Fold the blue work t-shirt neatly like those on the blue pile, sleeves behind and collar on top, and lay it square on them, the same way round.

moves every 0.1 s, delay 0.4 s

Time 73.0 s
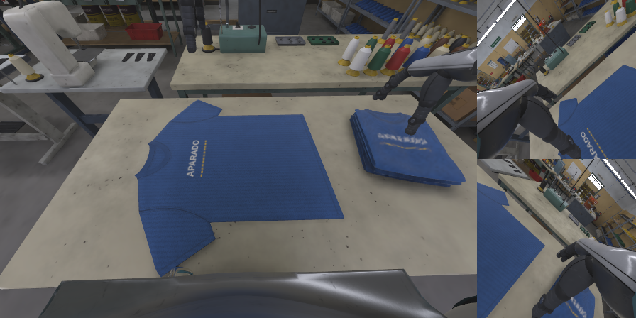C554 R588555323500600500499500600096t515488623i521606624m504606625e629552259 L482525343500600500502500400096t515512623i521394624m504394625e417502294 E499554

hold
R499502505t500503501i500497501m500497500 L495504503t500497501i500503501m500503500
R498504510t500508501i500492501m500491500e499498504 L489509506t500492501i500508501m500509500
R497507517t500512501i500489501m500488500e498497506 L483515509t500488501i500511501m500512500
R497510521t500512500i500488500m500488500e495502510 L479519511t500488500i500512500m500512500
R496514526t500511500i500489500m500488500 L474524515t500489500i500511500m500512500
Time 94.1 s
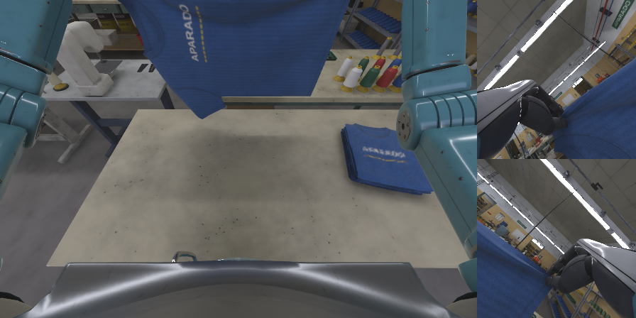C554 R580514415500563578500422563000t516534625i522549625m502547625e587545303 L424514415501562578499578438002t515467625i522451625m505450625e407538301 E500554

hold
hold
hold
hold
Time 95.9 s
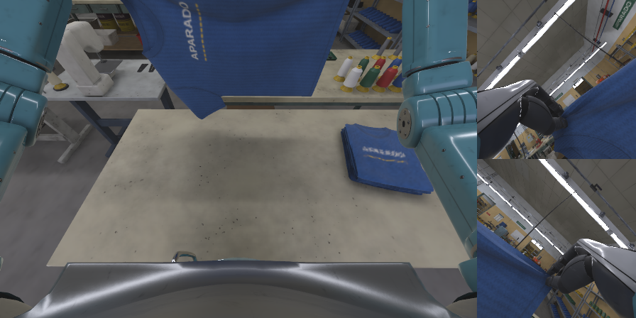C554 R580513415500562579500421562000t516534625i522549625m502547625e586544304 L424513416501562579499579438002t515467625i522451625m505450625e407538301 E500554

R500521485497500500500 L499520486496500500500
R500519483496500500500 L500519483496500500500
R501518481496500500500 L500518481496500500500
R500518480496500500500 L500518480496500500500e484509487
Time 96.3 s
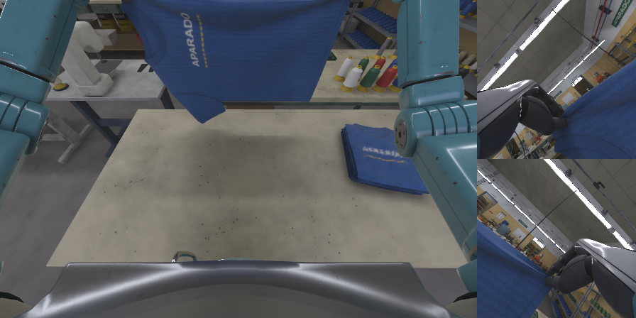C554 R580520412500564577500423564000t516534625i522549625m502547625e588550302 L424520413500564577500577436002t515467625i522451625m505450625e405543300 E500554

R500518481496500500500 L500518480496500500500
R500518482496500500500 L500518481496500500500
R500519482496500500500 L500519482496500500500
R500518482496500500500 L500518482496500500500
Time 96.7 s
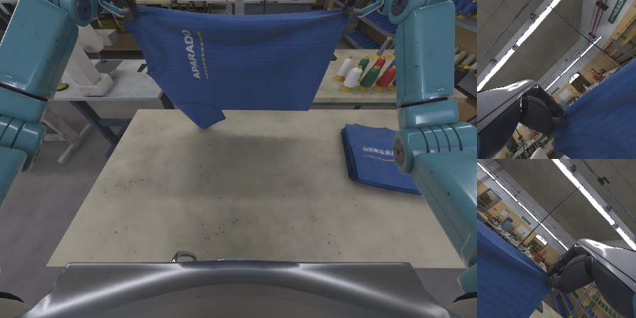C554 R580529405500568573500427568000t516534625i522549625m502547625e592558298 L424528406500568573500573432002t515467625i522451625m505450625e399549295 E500554

R500518481496500500500 L500518482496501500500
R500518481496500500500 L499518482497501500500
R500519482496500500500 L500518482497500500500
R501518482497500500500 L500518481496500500500
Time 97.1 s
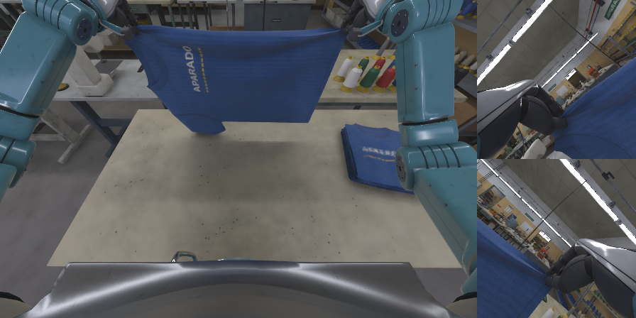C554 R580537397501572570500430572000t516534625i522549625m502547625e596566293 L424537398500572570500570428002t515467625i522451625m505450625e393553290 E500554

R501518482497500500500e511510485 L500518481496500500500
R500518482496500500500 L500519482496500500500
R499519482496499500500 L500519482496500500500
R500518482496500500500 L499518482496500500500
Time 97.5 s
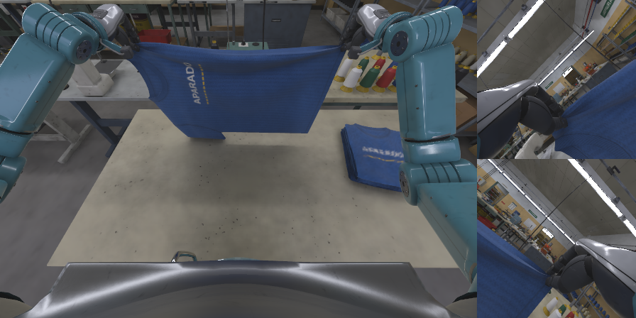C554 R580545389501575566500434575000t516534625i522549625m502547625e600571287 L424545390500575566500566425001t515467625i522451625m505450625e389557284 E500554

R500518481496500500500 L500518481496500500500
R501518482496500500500 L500517482497500500500
R500516484497500500500 L500516484497500500500
R500513486497500500500 L500513487497500500500e492498490
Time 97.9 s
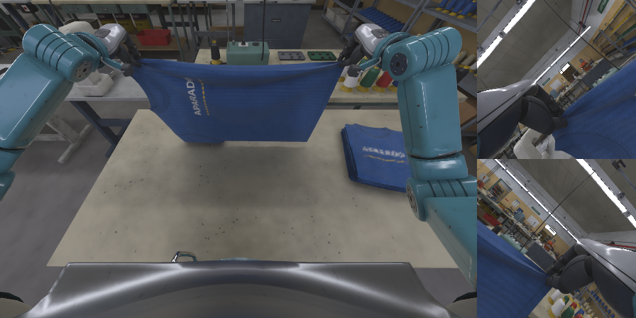C554 R580553381500578562500438578000t516534625i522549625m502547625e604576280 L424553382500579562500562421001t515467625i522451625m505450625e384560278 E500554

R500510490 L499510490
R500507493498500500500 L500507493498500500500
R500504496 L500504496
hold
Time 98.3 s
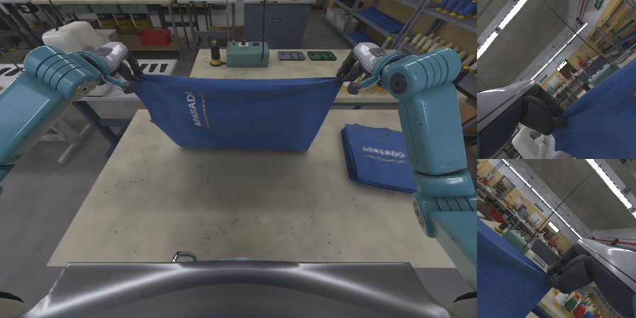C554 R580560373500581558500442581000t516534625i522549625m502547625e606580274 L424560374500581558500558419001t515467625i522451625m505450625e381561272 E500554

hold
hold
hold
hold
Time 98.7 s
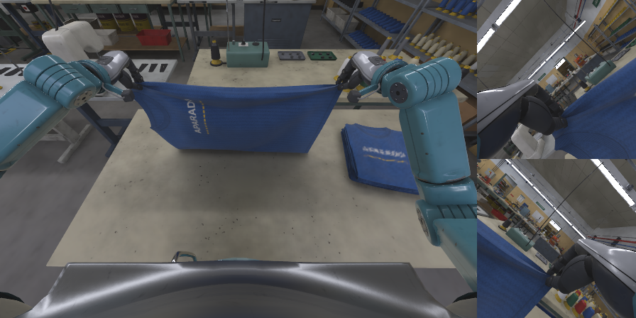C554 R580563370500583556500444583000t516534625i522549625m502547625e607581271 L424563371500583556500556417001t515467625i522451625m505450625e379560270 E500554

hold
hold
hold
hold
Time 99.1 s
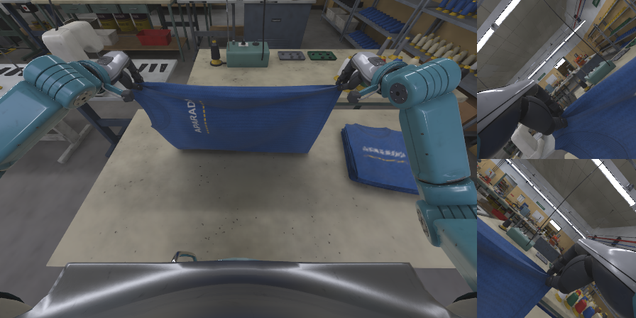C554 R580564370500583556500444583000t516534625i522549625m502547625e607581271 L424563371500583556500556417001t515467625i522451625m505450625e379560270 E500554

hold
hold
hold
hold
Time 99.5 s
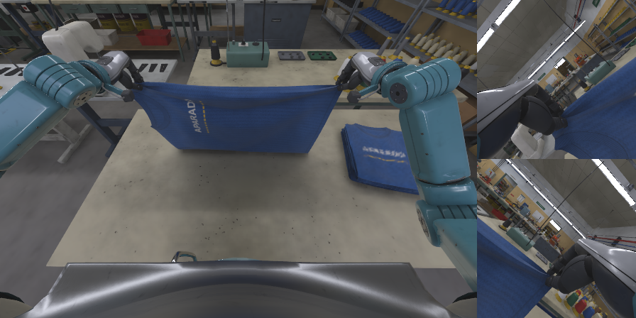C554 R580564370500583556500444583000t516534625i522549625m502547625e607581271 L424563371500583556500556417001t515467625i522451625m505450625e379560270 E500554

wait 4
R500502497 L500503497
R500506494499500500500 L500506494
R500509491 L499509490499500500500
R500512488499500500500 L499512488
R501515485498500500500 L500515485498500500500
R501517483498500500500 L500518483
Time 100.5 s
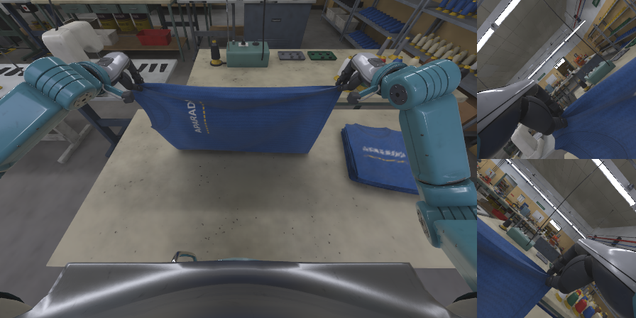C554 R580564369500583556500444583000t516534625i522549625m502547625e608581271 L424564370500583556500556417001t515467625i522451625m505450625e379560269 E500554

R500519482498500500500 L500519482498500500500
R500519482498500500500 L500519481498501500500
R500519482498500500500 L500519481498501500500
R500519482498500500500 L500519481498500500500
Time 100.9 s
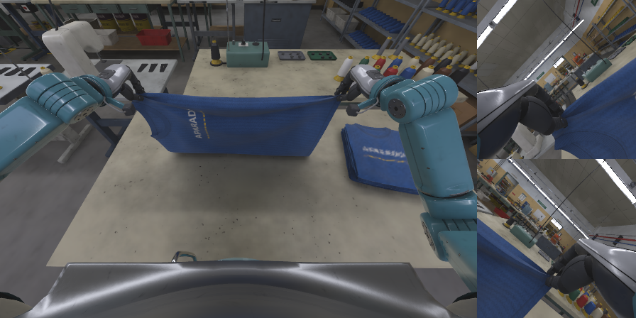C554 R580570364500584554500446584000t516534625i522549625m502547625e609584265 L424570364500584554500554416001t515467625i522451625m505450625e377561265 E500554

R500519482498500500500 L500519482497500500500
R500519482498500500500 L500519482
R500519482498500500500 L500519482498500500500
R500519481497500500500 L500519481498500500500
